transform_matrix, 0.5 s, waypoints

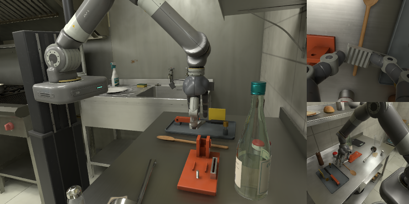R 620 147 109, -2 -2 -100, -25 97 -2, 43, tips 0 -34 175, 30 96 176, 0 32 177, -30 96 176. Camera 902 -577 389, -53 81 -25, 84 53 -5
matrix: -0.968 -0.249 -0.015 0.620 -0.248 0.968 -0.021 0.147 0.020 -0.016 -1.000 0.109; gripper: 0.043; thumb: 0.000 -0.034 0.175; index: 0.030 0.096 0.176; middle: 0.000 0.032 0.177; ring: -0.030 0.096 0.176

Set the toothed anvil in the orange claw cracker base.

matrix: -0.853 0.521 -0.027 0.629 0.520 0.854 0.022 0.085 0.034 0.005 -0.999 0.126; gripper: 0.029; thumb: 0.000 -0.008 0.166; index: 0.030 0.095 0.176; middle: 0.000 -0.007 0.161; ring: -0.030 0.095 0.176
